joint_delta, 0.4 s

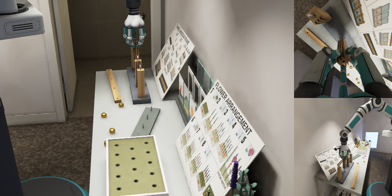R joints -15 58 80 -4 43 128, 657 153 214, -1 -5 -100, -33 -94 5, 30, tips 0 -18 147, 22 -6 149, 14 21 150, -14 21 149, -22 -6 149. Torso joints 882. Base. Camera -77 -1439 784, 40 80 -45, 89 -45 -2

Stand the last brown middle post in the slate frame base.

R500559470497469503485t500510495i494500498m498493498r502493497l506500498
